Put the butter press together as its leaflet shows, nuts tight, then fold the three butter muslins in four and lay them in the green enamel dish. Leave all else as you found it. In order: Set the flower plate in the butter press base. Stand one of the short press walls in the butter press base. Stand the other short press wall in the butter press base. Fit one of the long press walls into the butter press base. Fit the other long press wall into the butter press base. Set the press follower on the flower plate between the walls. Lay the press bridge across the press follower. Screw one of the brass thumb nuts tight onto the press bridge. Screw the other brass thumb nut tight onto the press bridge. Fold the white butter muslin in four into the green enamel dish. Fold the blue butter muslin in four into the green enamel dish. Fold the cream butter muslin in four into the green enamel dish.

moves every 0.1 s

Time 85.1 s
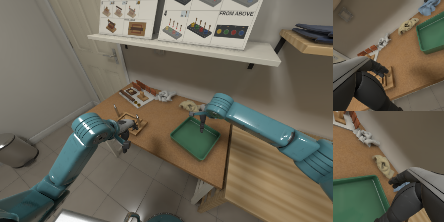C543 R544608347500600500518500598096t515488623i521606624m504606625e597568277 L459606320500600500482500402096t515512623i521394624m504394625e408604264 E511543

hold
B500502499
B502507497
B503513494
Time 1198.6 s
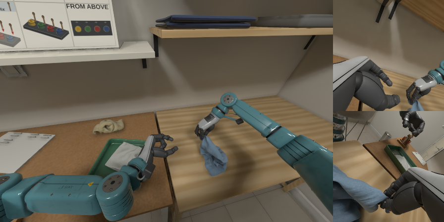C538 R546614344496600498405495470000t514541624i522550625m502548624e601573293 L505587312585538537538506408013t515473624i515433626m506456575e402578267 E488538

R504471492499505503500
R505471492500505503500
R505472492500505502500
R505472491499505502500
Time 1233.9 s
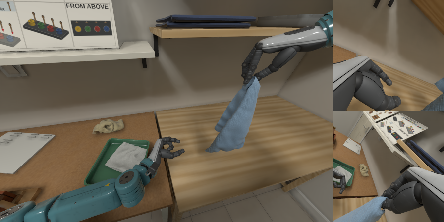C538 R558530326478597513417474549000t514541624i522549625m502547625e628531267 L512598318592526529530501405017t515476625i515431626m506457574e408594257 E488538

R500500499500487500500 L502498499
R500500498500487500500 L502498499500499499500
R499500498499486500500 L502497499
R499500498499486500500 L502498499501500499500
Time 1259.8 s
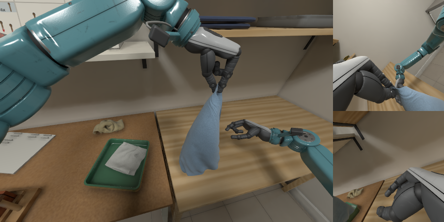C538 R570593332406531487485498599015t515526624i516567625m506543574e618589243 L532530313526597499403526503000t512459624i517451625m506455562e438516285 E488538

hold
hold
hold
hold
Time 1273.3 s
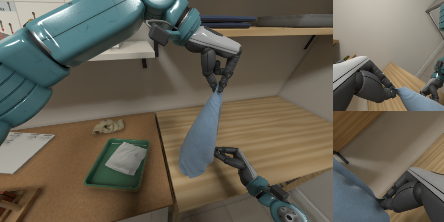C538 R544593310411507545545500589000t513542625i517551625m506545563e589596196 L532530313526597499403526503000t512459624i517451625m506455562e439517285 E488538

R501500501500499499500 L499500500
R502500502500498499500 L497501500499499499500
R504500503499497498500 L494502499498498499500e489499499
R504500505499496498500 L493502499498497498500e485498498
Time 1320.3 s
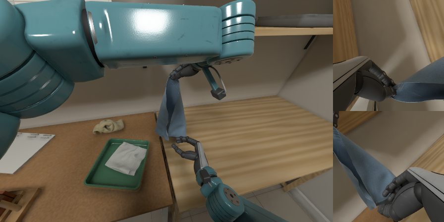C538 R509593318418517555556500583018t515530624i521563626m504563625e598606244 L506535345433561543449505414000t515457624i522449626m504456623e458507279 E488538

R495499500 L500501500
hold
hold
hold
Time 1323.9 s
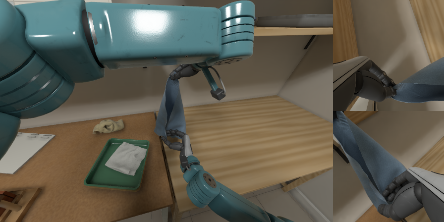C538 R499593327419517557557500582018t515530624i521563626m504563625e585611252 L506535345433561543449505414000t515457624i522449626m504456623e458507279 E488538

hold
hold
hold
hold
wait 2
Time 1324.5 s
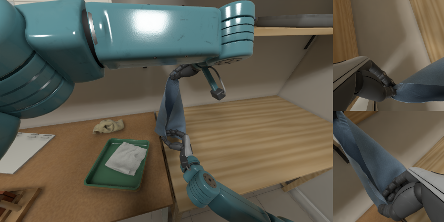C538 R499593327419517557557500582018t515530624i521563626m504563625e585611252 L506535345433561543449505414000t515457624i522449626m504456623e458507279 E488538

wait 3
R499499501t500503500i500495499m501497500
R498499501t500504500i500493499m501496500
R496500502501504501500t500504500m500496500
R496501502502508503500t500504500i500496500m500496500
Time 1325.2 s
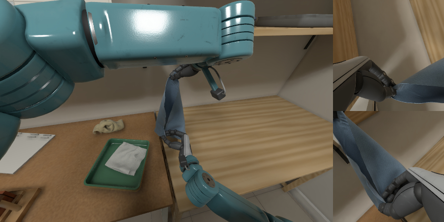C538 R498593328420517558559500581010t515534624i521558625m504560625e583612252 L506535345433561543449505414000t515457624i522449626m504456623e458507279 E488538

R497501501t500503500i500496500m500496500
R499500500500503501500t500504500m500496500
R500499500500501500500t500504500i500496500m500496500
Rt500504500i500496500m500496500
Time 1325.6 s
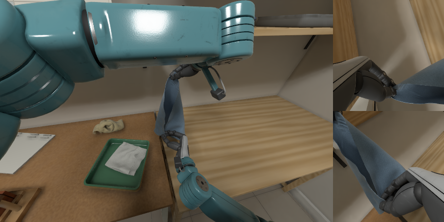C538 R498593328424514563564500577002t515538624i521554625m504555625e579613250 L506535345433561543449505414000t515457624i522449626m504456623e458507279 E488538

Rt500504500i500496500m500496500
Rt500504500i500495499m500495500
Rt500506500i500494499m500495500
Rt500507500m500495500
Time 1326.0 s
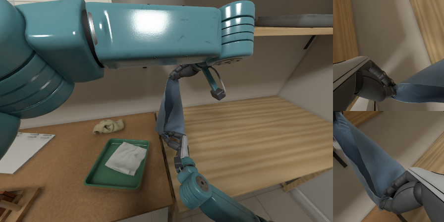C538 R498593328424514563564500577000t515539625i522552626m504550626e579613250 L506535345433561543449505414000t515457624i522449626m504456623e458507279 E488538

Rt501509497m500498499
Rt502521491i498486494m501493496
Rt503532485i497479490m501490494
Rt504534484i496478489m501489494
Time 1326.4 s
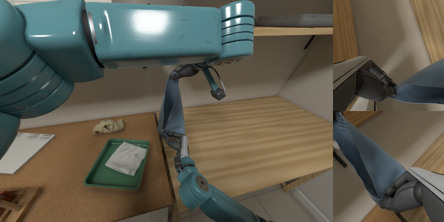C538 R498593328424514563564500577000t515541625i522550626m505548625e579613250 L506535345433561543449505414000t515457624i522449626m504456623e458507279 E488538

hold
hold
Rm502492496
hold
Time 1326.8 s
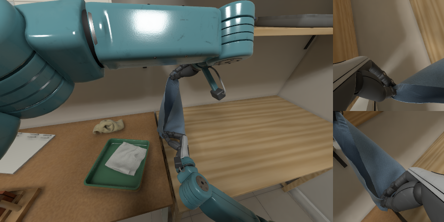C538 R498593328424514563564500577000t515543625i522550626m503546624e579613250 L506535345433561543449505414000t515457624i522449626m504456623e458507279 E488538

hold
hold
hold
hold
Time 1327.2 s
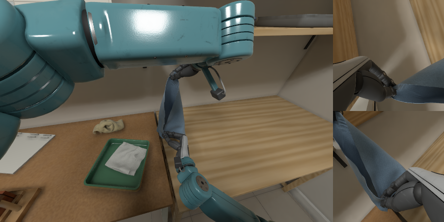C538 R498593328424514563564500577000t515543625i522550626m503546624e579613250 L506535345433561543449505414000t515457624i522449626m504456623e458507279 E488538

hold
hold
hold
hold
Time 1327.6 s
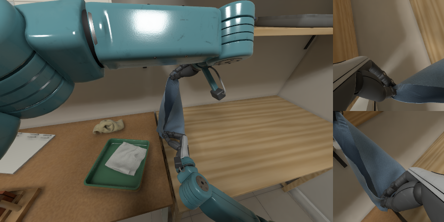C538 R498593328424514563564500577000t515543625i522550626m503546624e579613250 L506535345433561543449505414000t515457624i522449626m504456623e458507279 E488538

hold
hold
hold
hold
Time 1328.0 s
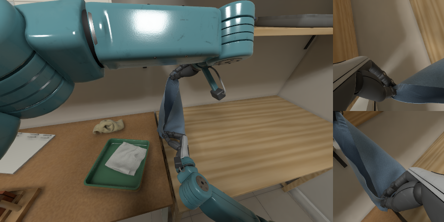C538 R498593328424514563564500577000t515543625i522550626m503546624e579613250 L506535345433561543449505414000t515457624i522449626m504456623e458507279 E488538

hold
hold
hold
hold
hold
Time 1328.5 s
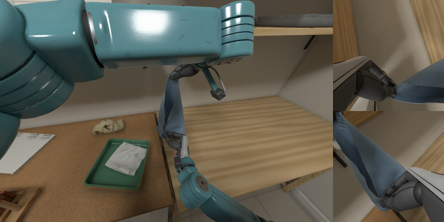C538 R498593328424514563564500577000t515543625i522550626m503546624e579613250 L506535345433561543449505414000t515457624i522449626m504456623e458507279 E488538

hold
hold
R501501500 L500500500500499499500
R503501500500499500500 L499500499
R504501500500498500500 L499500498499498498500
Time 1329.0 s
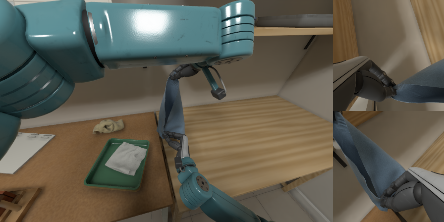C538 R498593328423514563563500577000t515543625i522550626m503546624e580613250 L506535344434562542450506413000t515457624i522449626m504456623e458507279 E488538

R504501500 L499500498499497497500
R505501500499498499500 L499500498499496497500
R506501500499498499500 L499500498499495497500
R507502500500497499500 L499500498498495496500
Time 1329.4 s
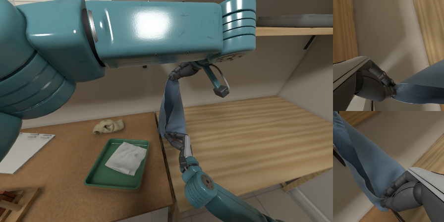C538 R500593328422516560561500579000t515543625i522550626m503546624e584612251 L506535343434565538455506411000t515457624i522449626m504456623e458507279 E488538

R508503500500497499500 L499501497498495496500
R509502500499497499500t504530485 L498501497498494495500
R509502500499496499500 L498501497498493495500
R510502500499496499500 L498500496498492494500
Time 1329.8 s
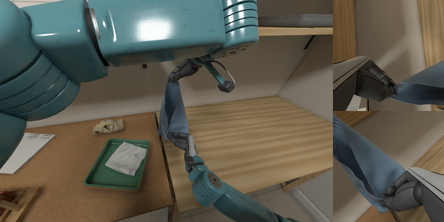C538 R504594328419517556557500582000t515544625i522550626m503546624e591609251 L505536342436571530464506407000t515457624i522449626m504456623e459508279 E488538

R511503500499496499500 L498500496498492494500
R511503500499496499500 L497501496498492493500
R512502500499495499500 L497502496498491493500e501496497
R512502500499494498500 L497501496497490492500e503494496
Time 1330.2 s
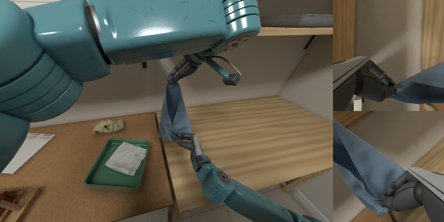C538 R509595327416519550551500586000t515544624i522551626m503546624e600604252 L504537340441578520476506403000t515457624i522449626m504456623e460507278 E488538

R513502500499494498500 L499501495497490492500e503495496
R513502500499495499500 L498502495497490492500
R513502500499495499500 L498502496497490492500
R513501501499494498500 L498502496497490492500e502499499
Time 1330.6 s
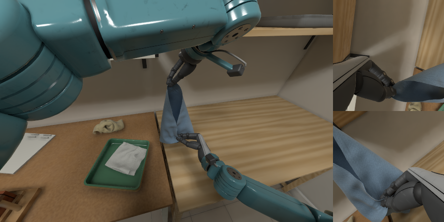C538 R514597327412522543544500590000t515544624i522551626m503546624e609596253 L504538337448585508491504400000t515457624i522449626m504457623e461507278 E488538

R513501501499494498500 L499502496497489492500e503496496
R513500500499495498500 L499502496497489492500
R512500500500495498500 L500502496498489492500
R511500501500495498500 L500503497498489492500
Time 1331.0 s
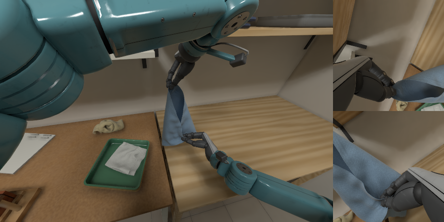C538 R519597327410525535537500593000t515544624i522551626m503546625e617587254 L504539335459591497507500400000t515457624i522449626m504457623e462506277 E488538

R511500501500495498500 L500503497499489492500
R511499501500496498500 L500504497499488493500e502499498
R510500501499496497500 L499504497499488493500e503495497
R510499501499495497500e512476506 L500503496499488493500
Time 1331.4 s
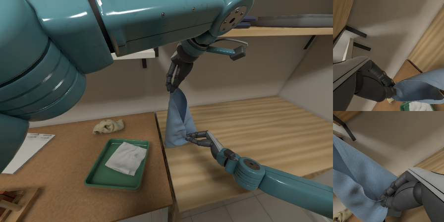C538 R524597327409528529530499595000t515544624i522551626m503546625e623578255 L504541333470595489524497403000t515457624i522449626m504456623e463506277 E488538

R510499501500495498500e511475506 L500504497498489493500
R509499501500496498500e510477505 L500504497498489493500
R509500501500496497500e508479505 L500504497499489493500
R509499501500495497500e507479504 L499505497499488493500
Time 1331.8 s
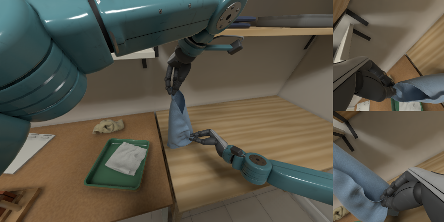C538 R528597327408531523524498597000t515545624i522551626m503546625e627569257 L505542332483597483539491409000t515456624i522449626m504456624e463507277 E488538

R509499501499495498500e506480503 L500505497499488493500
R510499501499496498500 L500504497499488493500e498498500
R510500501500496497500 L500505496498489493500e497497500
R510499502500496497500 L500504497498489493500
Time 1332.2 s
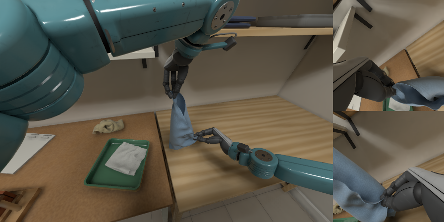C538 R532596328408535517517498598000t515545624i522551626m503546624e629561258 L505544330496598479553485417000t515456624i522449626m504455624e461507278 E488538

R510499501500496498500 L500505497498489493500
R511499501500495498500 L500505496499488493500
R511499501500495498500 L500505496499488493500
R511498501500496498500 L500505496499488493500
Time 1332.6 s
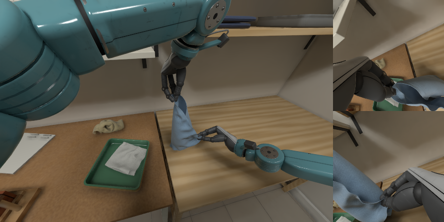C538 R536596328408538510510498599000t515545624i522551626m503545624e631555257 L506547329510597478565477428000t514456624i522449626m504455624e459508279 E488538

R511499501500496497500 L500504496498489493500e492498501
R510498501500495498500 L501504495498489493500e492495499
R512498501500495498500 L501504494499488493500e491496500
R515498501500495496500 L501504494498488494500
